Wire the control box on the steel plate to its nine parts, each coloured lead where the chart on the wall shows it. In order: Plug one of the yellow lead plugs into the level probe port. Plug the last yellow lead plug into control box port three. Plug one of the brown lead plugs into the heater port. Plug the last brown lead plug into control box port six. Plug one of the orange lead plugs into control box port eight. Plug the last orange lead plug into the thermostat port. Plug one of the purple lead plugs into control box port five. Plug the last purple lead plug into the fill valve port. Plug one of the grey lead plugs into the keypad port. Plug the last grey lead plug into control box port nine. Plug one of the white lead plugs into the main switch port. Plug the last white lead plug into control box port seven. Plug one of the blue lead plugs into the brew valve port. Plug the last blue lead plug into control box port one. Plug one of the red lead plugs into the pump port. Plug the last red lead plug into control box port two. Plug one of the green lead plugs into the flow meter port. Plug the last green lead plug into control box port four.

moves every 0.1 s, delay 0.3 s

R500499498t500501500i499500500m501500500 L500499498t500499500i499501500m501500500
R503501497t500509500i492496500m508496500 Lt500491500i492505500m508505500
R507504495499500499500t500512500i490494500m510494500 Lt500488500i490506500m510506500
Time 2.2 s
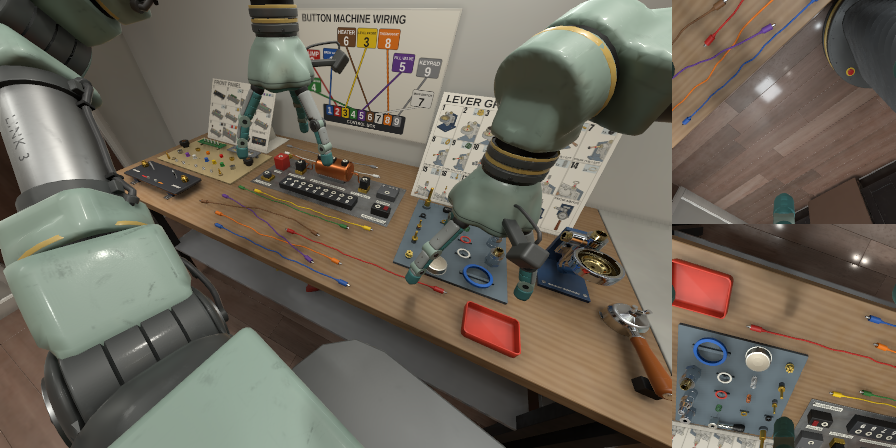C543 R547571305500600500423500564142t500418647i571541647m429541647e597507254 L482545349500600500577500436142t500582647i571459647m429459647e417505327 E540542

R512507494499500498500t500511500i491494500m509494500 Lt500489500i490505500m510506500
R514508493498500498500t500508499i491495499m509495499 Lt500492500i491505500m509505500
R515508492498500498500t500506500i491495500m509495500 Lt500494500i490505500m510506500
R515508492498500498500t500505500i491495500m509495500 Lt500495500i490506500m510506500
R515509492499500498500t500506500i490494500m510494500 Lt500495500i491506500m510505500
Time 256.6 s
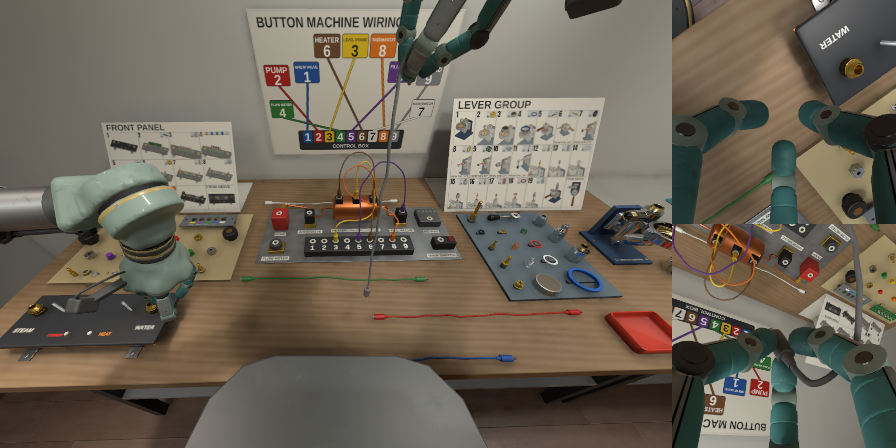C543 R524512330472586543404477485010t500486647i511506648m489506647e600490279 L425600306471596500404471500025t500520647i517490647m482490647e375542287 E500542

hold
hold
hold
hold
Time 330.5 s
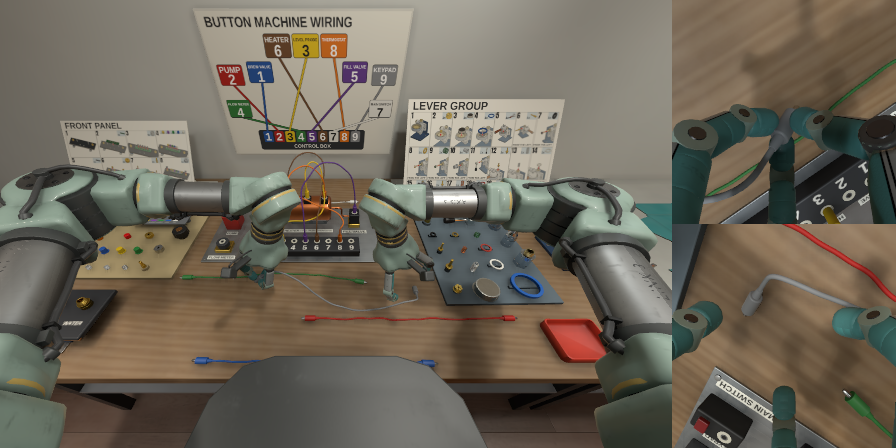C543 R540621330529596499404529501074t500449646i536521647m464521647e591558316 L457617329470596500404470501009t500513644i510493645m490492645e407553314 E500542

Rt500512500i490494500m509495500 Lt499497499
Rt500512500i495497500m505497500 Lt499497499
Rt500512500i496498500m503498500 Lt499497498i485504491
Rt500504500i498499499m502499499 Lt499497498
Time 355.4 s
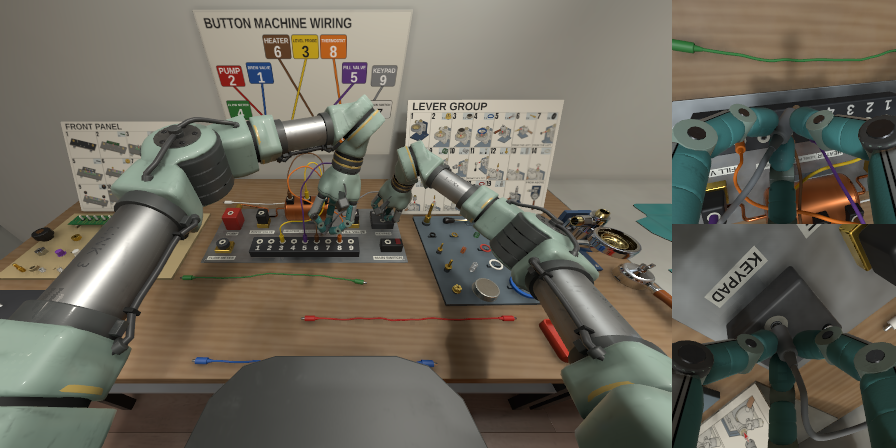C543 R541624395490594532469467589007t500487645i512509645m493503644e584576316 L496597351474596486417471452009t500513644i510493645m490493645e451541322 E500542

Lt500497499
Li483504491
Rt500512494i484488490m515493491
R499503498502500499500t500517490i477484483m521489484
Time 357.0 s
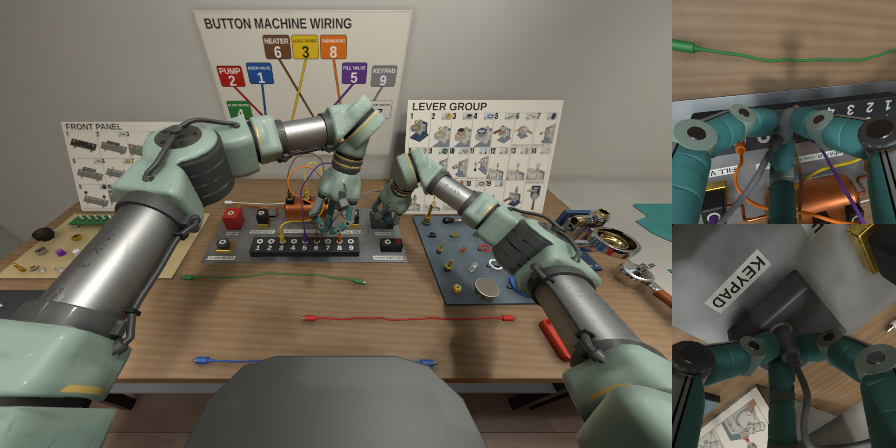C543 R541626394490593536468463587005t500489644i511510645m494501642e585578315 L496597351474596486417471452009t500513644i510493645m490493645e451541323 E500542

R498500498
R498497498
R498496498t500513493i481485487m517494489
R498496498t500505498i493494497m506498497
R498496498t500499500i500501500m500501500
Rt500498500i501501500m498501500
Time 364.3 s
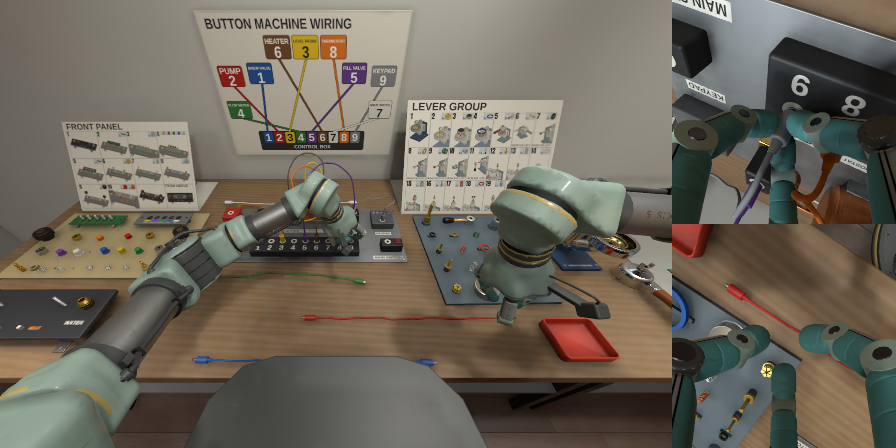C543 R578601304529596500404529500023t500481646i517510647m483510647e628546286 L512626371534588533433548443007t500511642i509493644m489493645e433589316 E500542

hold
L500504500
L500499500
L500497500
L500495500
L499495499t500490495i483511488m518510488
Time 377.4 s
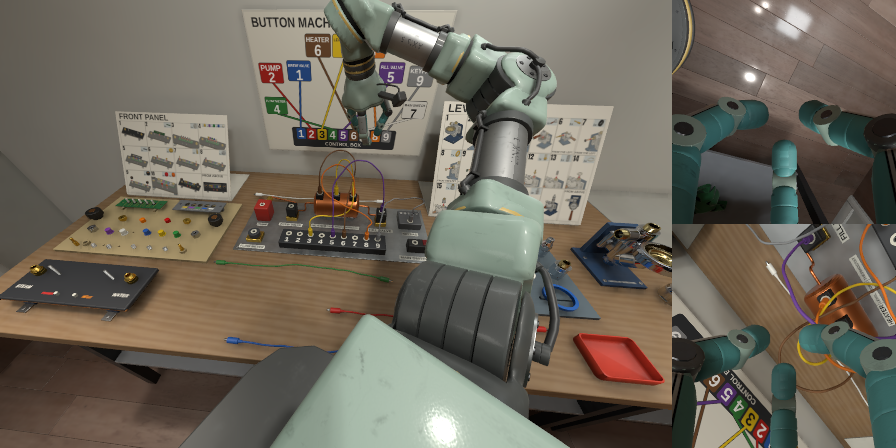C543 R524559397524593529406530481023t500481646i517510647m483510647e570527351 L393600213482596476441471424025t500520647i518490646m482490646e378544161 E447542

R522527540503516502500
R517543532498509501500
R511556522493503501500
R505564514492501501500
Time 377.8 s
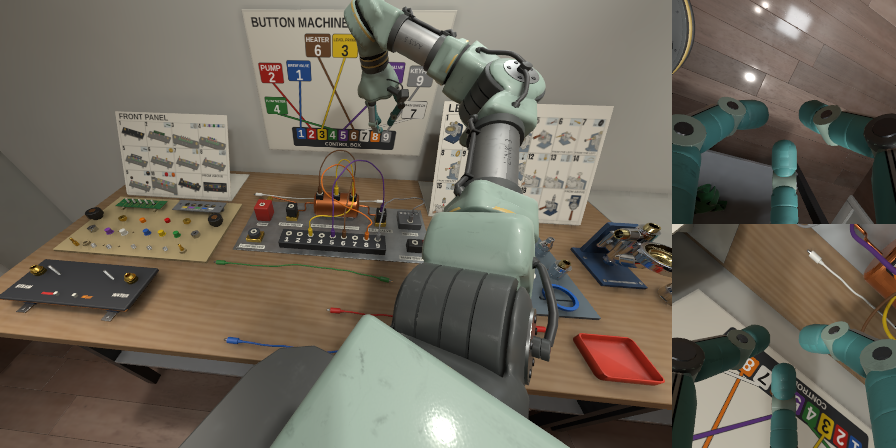C543 R534560415528591529404527508023t500481646i517510647m483510647e567529353 L393600213482596476441471424025t500520647i518490646m482490646e378544161 E447542

R502566508491500501500
R501567505491500501500
R501567504491500501500
R501567504492500501500
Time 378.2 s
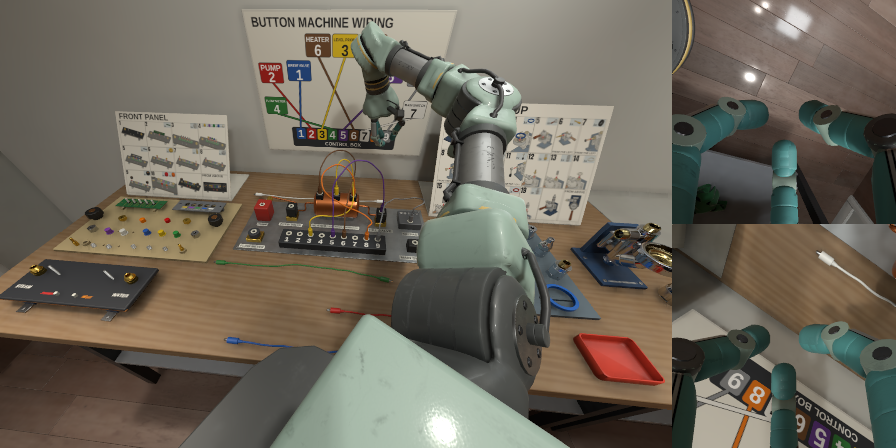C543 R539576424529593522405526514023t500481646i517510647m483510647e564535356 L393600213482596476441471424025t500520647i518490646m482490646e378544161 E447542

R500567505492500501500
R500565505492500501500
R500555504493500501500
R500542503
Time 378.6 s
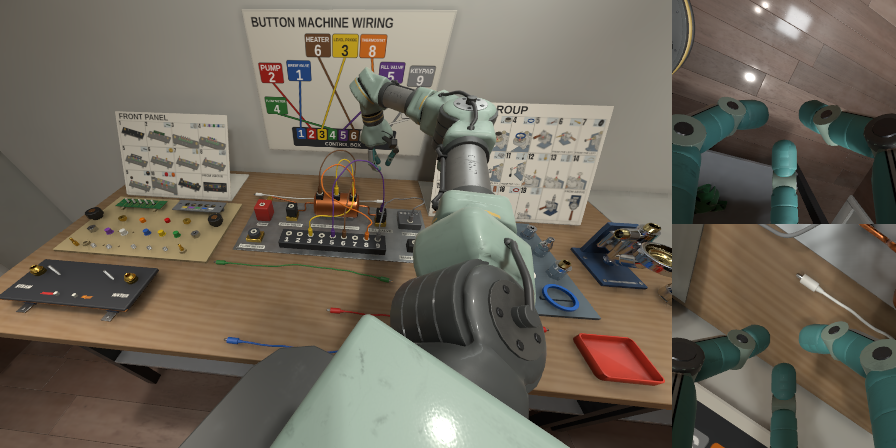C543 R539599426529595512404527512023t500481646i517510647m483510647e560543359 L393600213482596476441471424025t500520647i518490646m482490646e378544161 E447542

R500524501498500501500
hold
hold
hold
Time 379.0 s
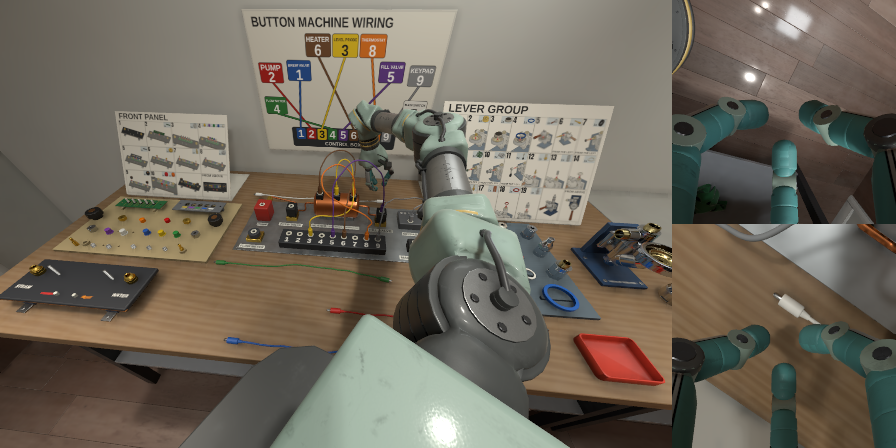C543 R539618428528596504404528509023t500481646i517510647m483510647e552551362 L393600212482596476441471424025t500520647i518490646m482490646e378544160 E447542

hold
hold
hold
hold
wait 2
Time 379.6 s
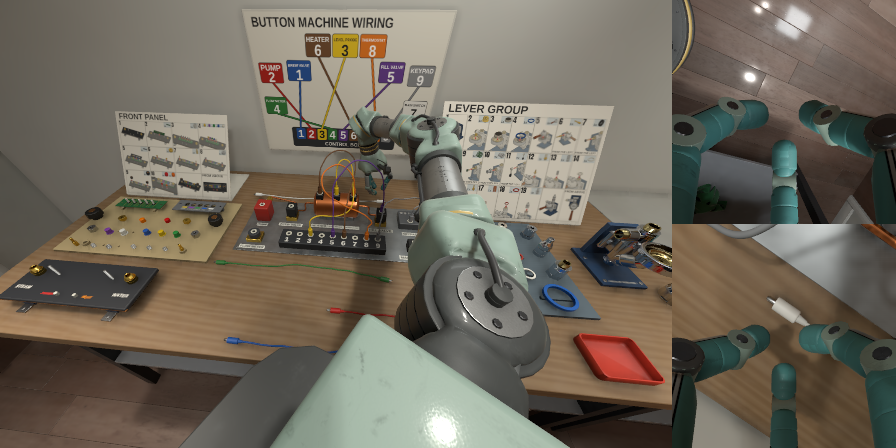C543 R539621428527596503404527509023t500481646i517510647m483510647e551552362 L393600212482596476441471424025t500520647i518490646m482490646e378544161 E447542

R501506497
R502514497500501500500
R503521496500502499500
R503522497
R501520497500502500500
R501517498
R500513498
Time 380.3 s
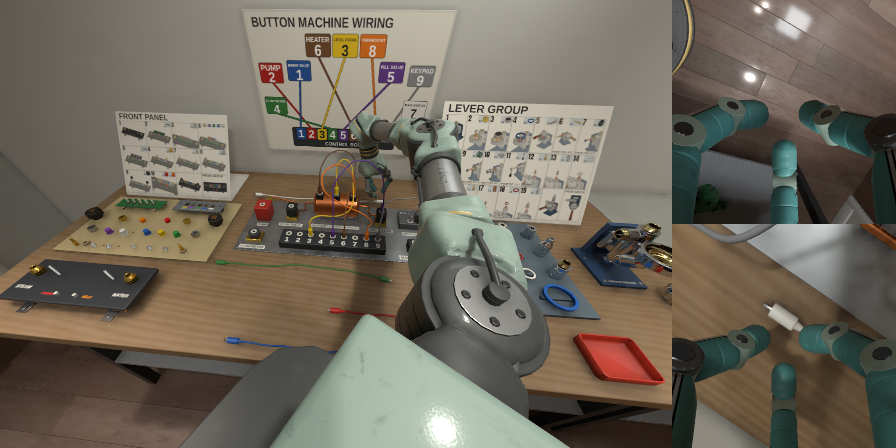C543 R539626428528596503404528510023t500481646i517510647m483510647e550555363 L393600212482596476441471424025t500520647i518490646m482490646e378544161 E447542

R501510498500500500500
R503505498
R506503498
R508502498t500499501
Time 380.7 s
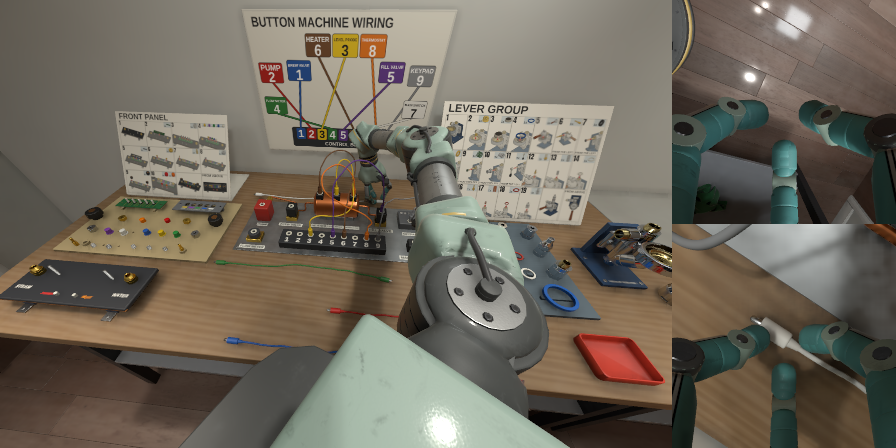C543 R540632427528596502405527512023t500481646i517510647m483510647e549557363 L393600212482596476441471424025t500520647i518490646m482490646e378544161 E447542

R510502498
hold
Rt500498501
hold
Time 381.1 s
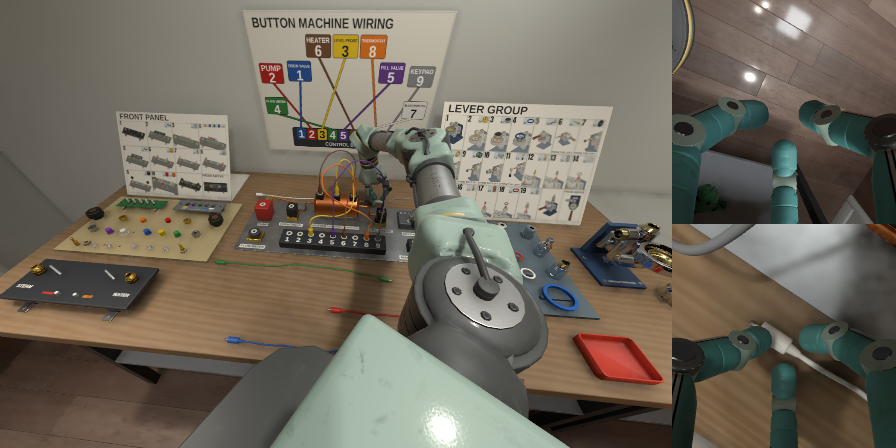C543 R541633428528596502405528511022t500482646i517510647m483510647e550558363 L393600213483596477441471424025t500520647i518490646m482490646e378544161 E447542

Ri501500500
Rt500501500i496497500m504498500
R502500499t500501500
Rm504498500
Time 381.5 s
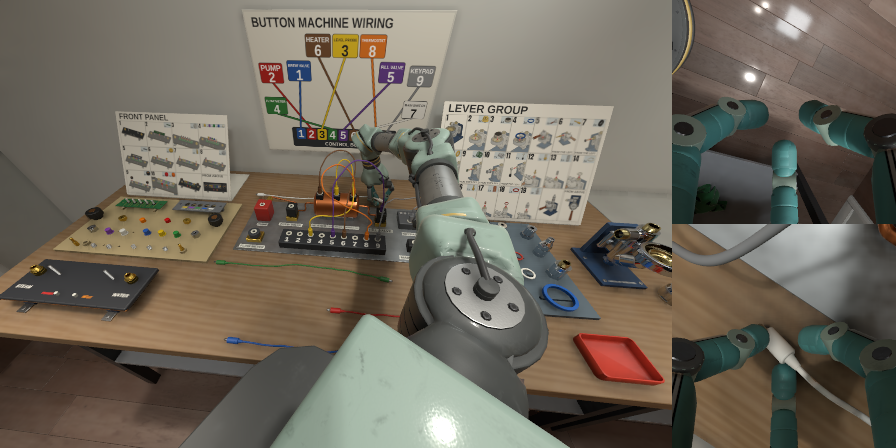C543 R542633427528596502405528511023t500480647i517510646m483510647e551558363 L393600213483596476441471424025t500520647i518490646m482490646e378544161 E447542

R502500499t500501500i499500500m501499500
Rt500504498i496498497m505497497
Rt500505498i495497497m506497497
R501500498t500505498m505497497
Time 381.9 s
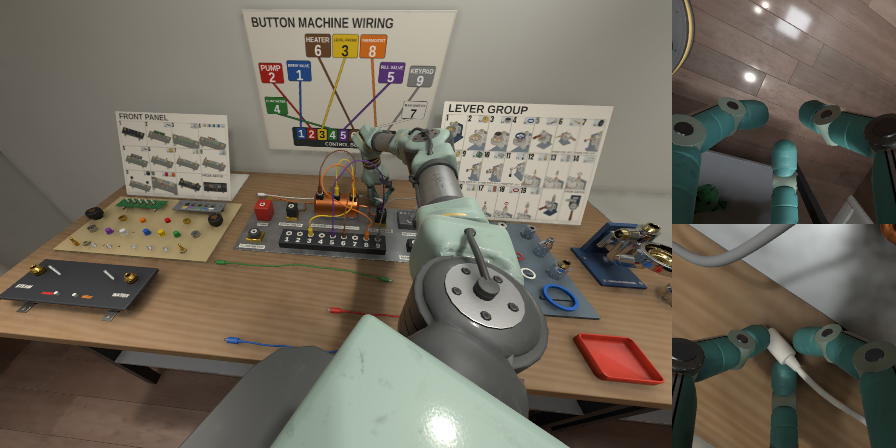C543 R542633427528596502405528511017t500481647i513508647m486508647e551558363 L393600213482596476441471424025t500520647i518490646m482490646e378544161 E447542

Rm505497497
Rt500505498i494497497m506496497
Rt500506498i493496496m507496496
R501497499t500507498i492495496m508495496
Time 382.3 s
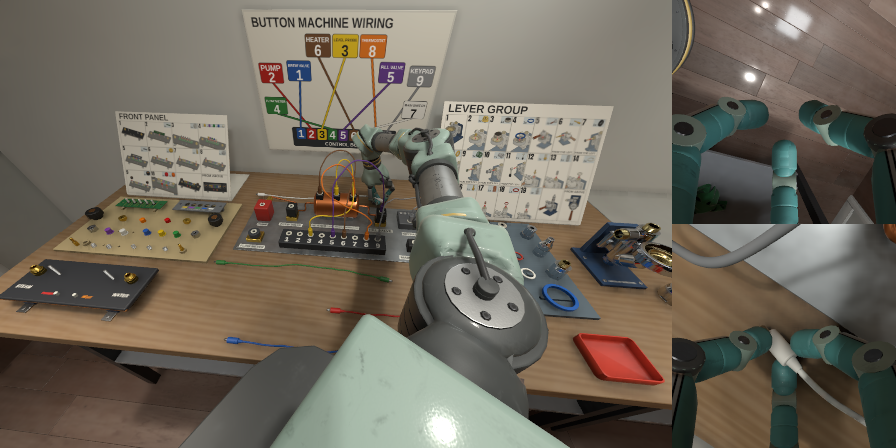C543 R543633427528596502405528511014t500482646i512507645m488507646e551558363 L393600213482596476441471424025t500520647i518490646m482490646e378544161 E447542

R501494499t500508497i491495495m509495495
R498487499i491494495m510494495
R493480499t500509496i490494494m510494494
R491478499i488494493m512494493
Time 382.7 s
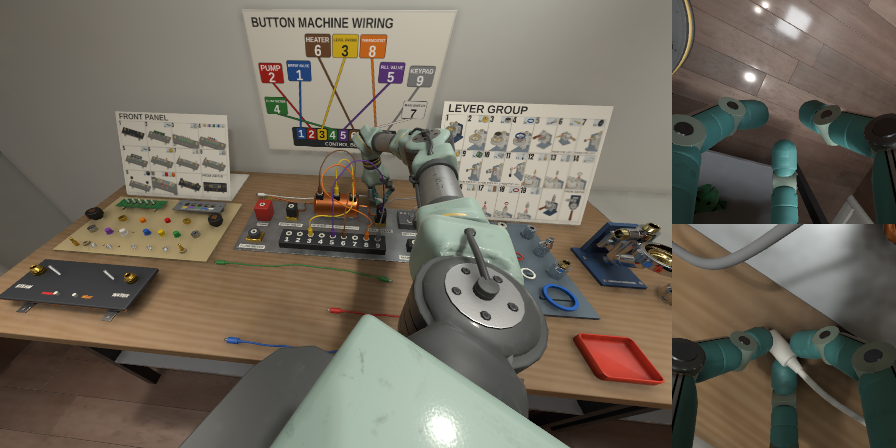C543 R543633427528596502405528511013t500483645i511507645m488507645e551558363 L393600213482596476441471424025t500520647i518490646m482490646e378544161 E447542

Rt500508496i487494493m512494493
hold
hold
Rm512495493
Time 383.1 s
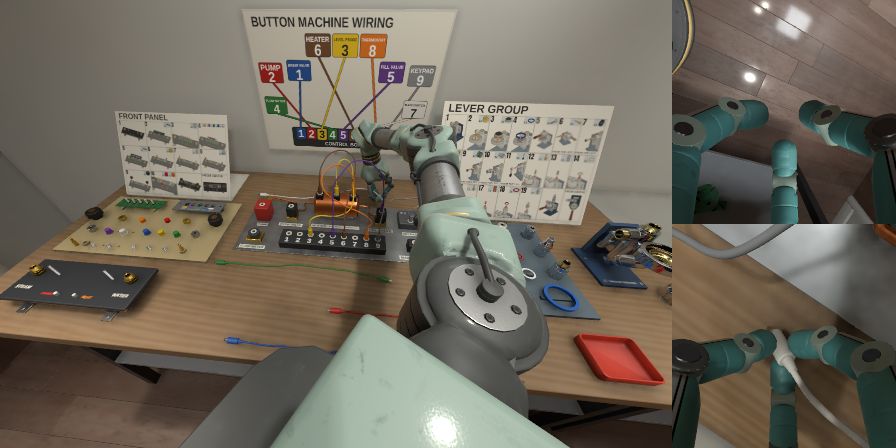C543 R541629427528596502405528511009t500486645i511505644m489505645e551556362 L393600212482596476441471424025t500520647i518490646m482490646e378544161 E447542

Ri488495493
R500494498
R498476497501499500500i487495493
R497454496503498499500
R496437496504497499500
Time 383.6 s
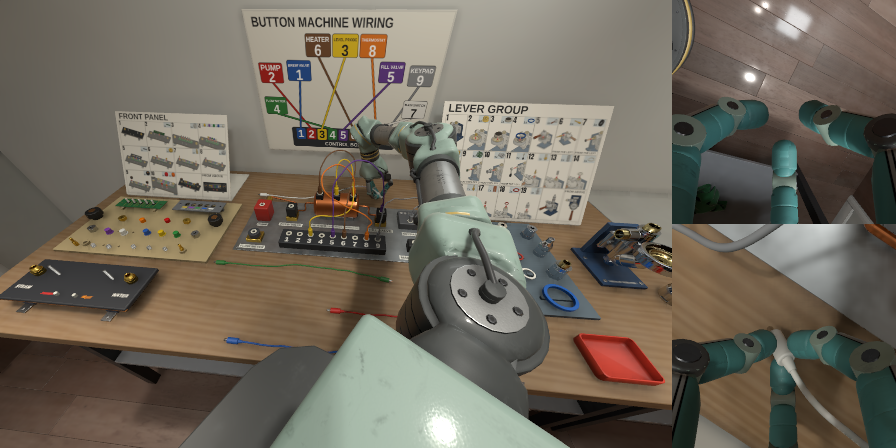C543 R540627427528596502405528511009t500486645i510505644m489505644e551555362 L393600212482596476441471424025t500520647i518490646m482490646e378544161 E447542

R496430495504497499500e510469496
R495428495504497499500e505467496
R494429495504497498500e501468496
R493429495507495498500
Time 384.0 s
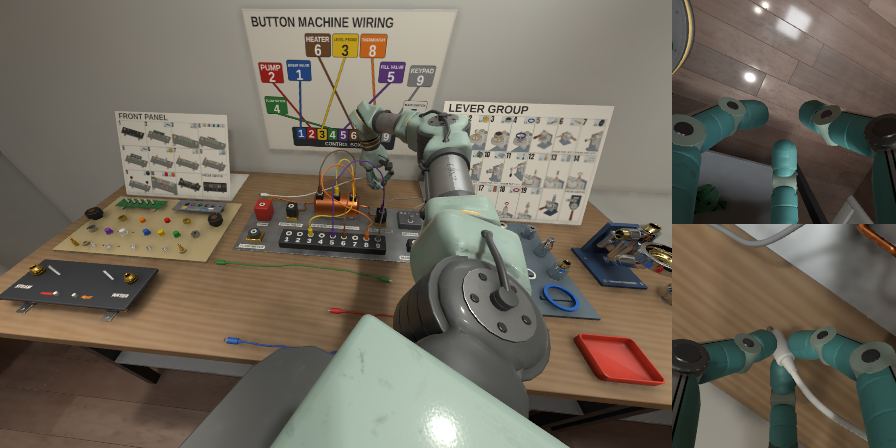C543 R539614427529596505405528510009t500486645i510505644m489505644e555550361 L393600212482596476441471424025t500520647i518490646m482490646e378544161 E447542

R491429494509493497500i487495493m513496493
R490429493512491497500
R488430493513491497500
R485431494514490497500
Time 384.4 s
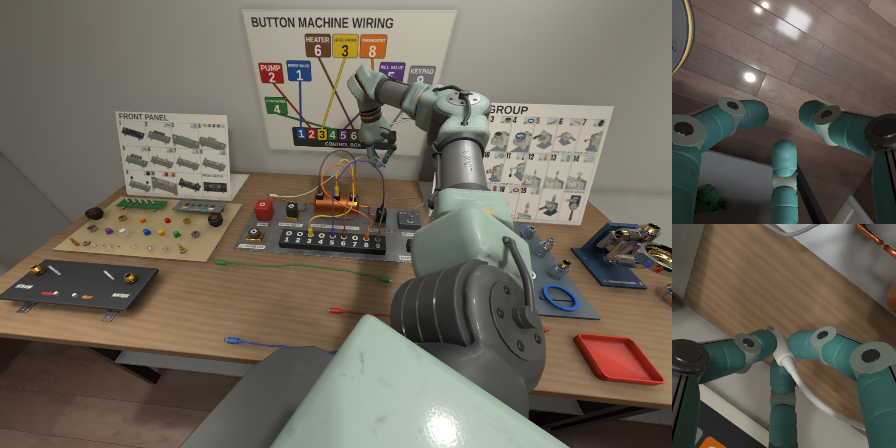C543 R537591426530595512405529507009t500486645i510505644m489505644e558540359 L393600212483596476441471424025t500520647i518490646m482490646e378544161 E447542

R481432494514490497500
R475434495514489497500
R471436495515488498500i487496492
R465439496516487498500
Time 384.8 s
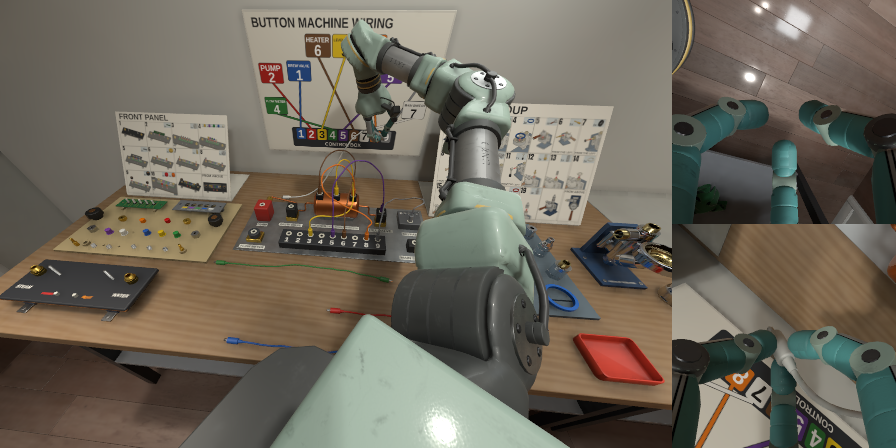C543 R533569425530591529405531501009t500486644i510506645m490506644e561533357 L393600213482596476441471424025t500520647i518490646m482490646e378544161 E447542

R461442496516486498500m513496493
R458445497517486498500i486496493
R455447498516486498500
R454448498516486498500
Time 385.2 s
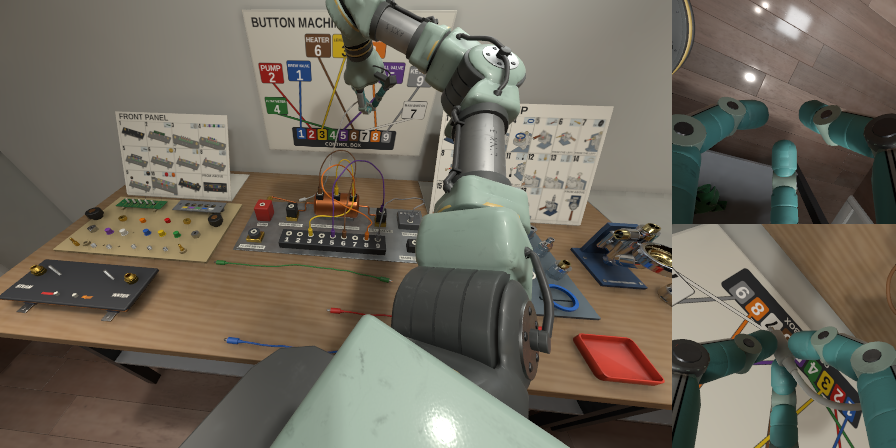C543 R523549425527583548406534494009t500486644i510506644m490506644e559524355 L393600213482596476441471424025t500520647i518490646m482490646e378544161 E447542

R453448499516486498500
R454449499517486498500
R454449499517485498500
R454449498517485498500
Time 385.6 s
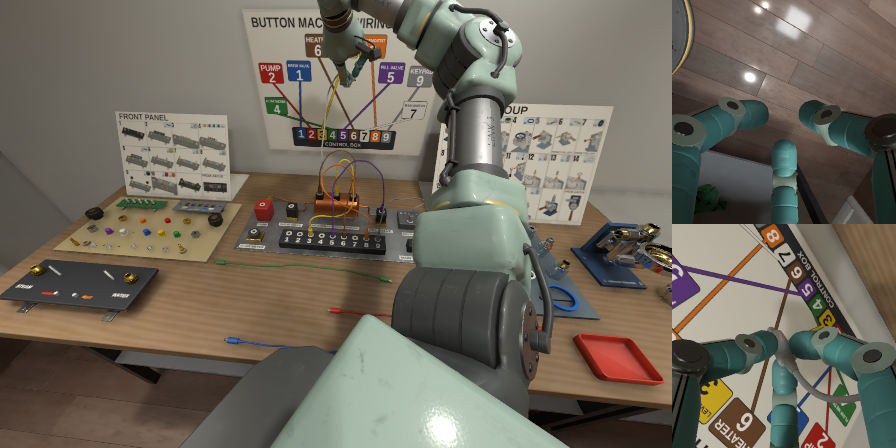C543 R509531425520573566409538486009t500487644i511507645m490506645e554517353 L393600213482596476441471424025t500520647i518490646m482490646e378544161 E447542

R454449497517485498500m513496493e476482495
R452451493517485498500i485495492e478481492
R451454488517485498500e479480491
R450458480513485498500t500506497e478481490
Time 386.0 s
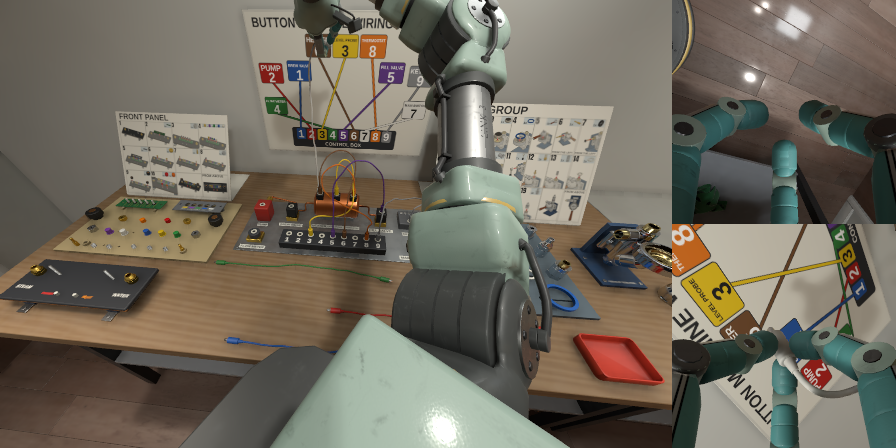C543 R493515426510558581413544479009t500487644i511507645m490507645e546511352 L393600213482596476441471424025t500520647i518490646m482490646e378544161 E447542

R449463473509485498500e476482490
R449469466504485498500
R450476460501485497500
R453482454499485497500
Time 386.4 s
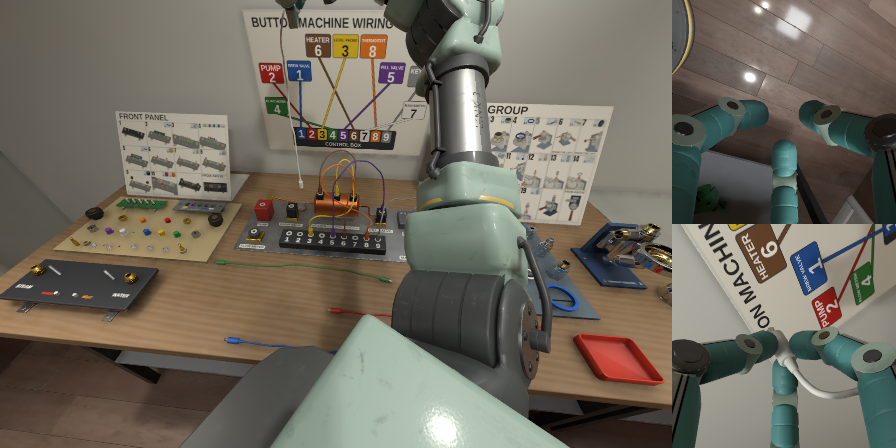C543 R477500423497544590418550473009t500487644i511507645m490507645e540505349 L393600213482596476441471424025t500520647i518490646m482490646e378544161 E447542

R456486449499486497500
R461489445498486497500
R465491441498486497500
R470495438496486496500i484495491
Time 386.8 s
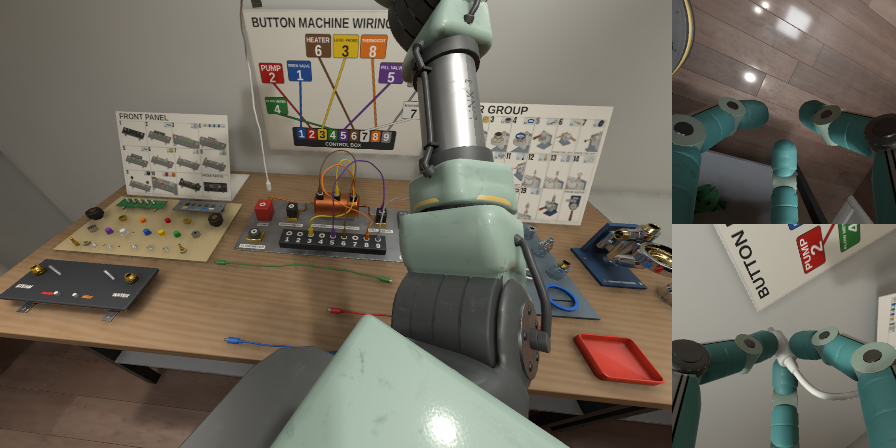C543 R458492408482543588426554459009t500487644i511507645m490507645e531498345 L393600213483596476441471424025t500520647i518490646m482490646e378544161 E447542

R475497436495487496500
R480501434494487495500
R485502433494487495500
R488504432495487495500
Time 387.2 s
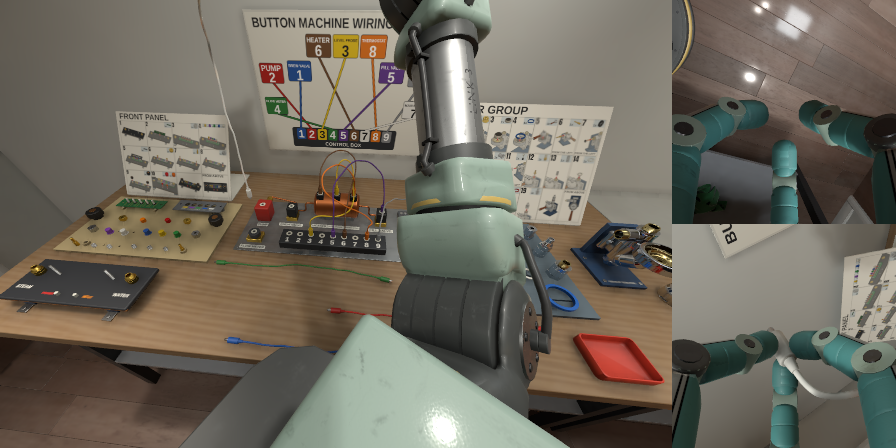C543 R446490389470547583436555446009t500487644i510507645m490507645e528493341 L393600213483596477441471424025t500520647i518490646m482490646e378544161 E447542

R489504432495488495500
R489505432494488495500
R489504434494488495500
R491504444495490496500t500505498
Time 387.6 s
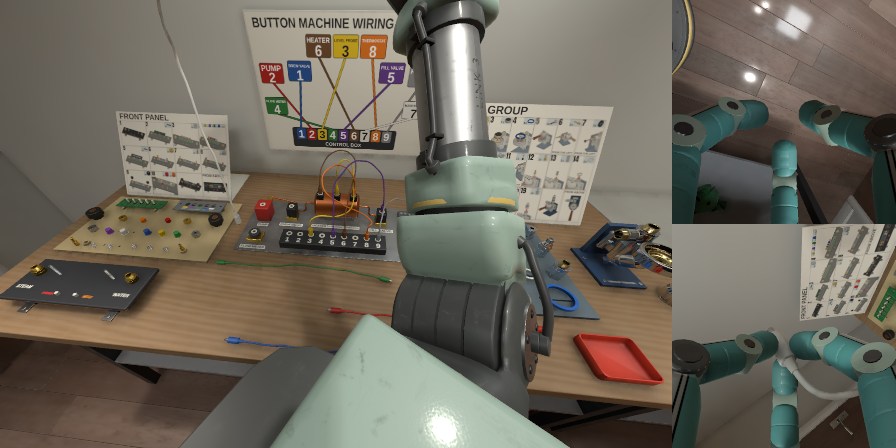C543 R441492369463552577446555436009t500487644i510507645m490507645e527490338 L393600213483596477441471424025t500520647i518490646m482490646e378544161 E447542

R494503457496492497500
R498501475i484495491
R500500488
hold
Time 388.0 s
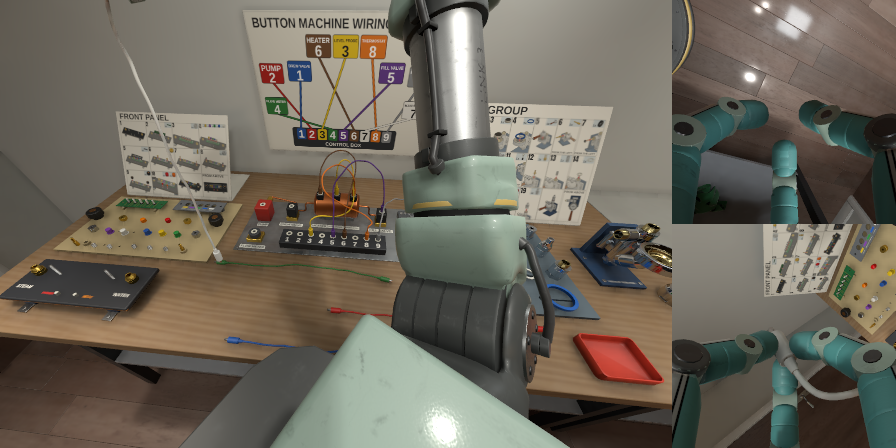C543 R437494349457559568457553427009t500487644i510507645m490507645e524486333 L393601213483596477441471424025t500520647i518490646m482490646e378544161 E447542

hold
Ri483495491
hold
Rm514496493
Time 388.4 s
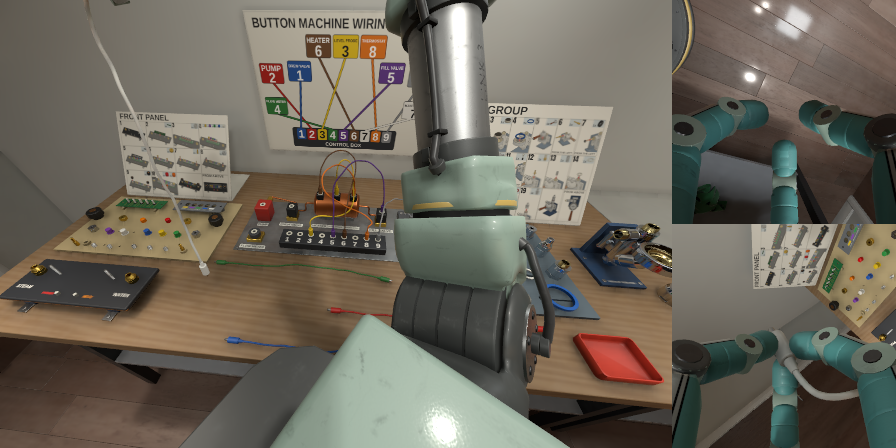C543 R437494344455560566460553425009t500487644i510507645m490507645e523485332 L393601213483596477441471424025t500520647i518490646m482490646e378544161 E447542

hold
R503499501
hold
hold
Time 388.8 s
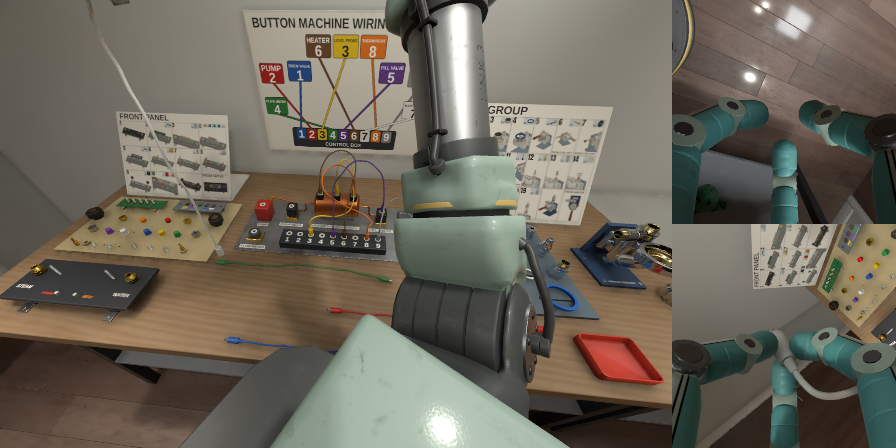C543 R437494344455560566460553425009t500487644i510507645m490507645e523485332 L393601213483596477441471424025t500520647i518490646m482490646e378544161 E447542

hold
hold
hold
hold
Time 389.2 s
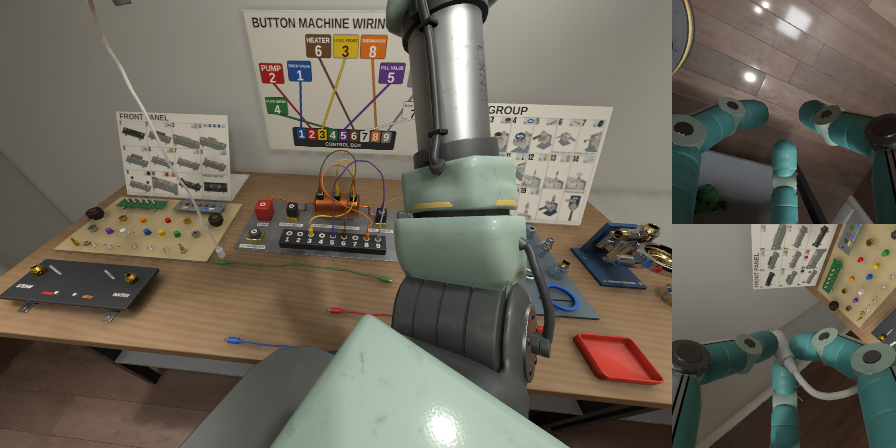C543 R437494344455560566460553425009t500487644i510507645m490507645e523485332 L393601213483596477441471424025t500520647i518490646m482490646e378544161 E447542

hold
hold
hold
hold
